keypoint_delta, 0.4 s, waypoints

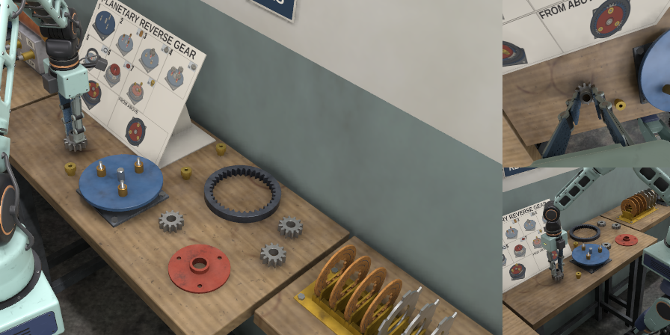R -364 876 1160, 0 100 0, 67 0 -74, 27. Base. Camera 934, 5 64 77, 100 -7 0

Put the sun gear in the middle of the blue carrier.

R521427476506499493493499509
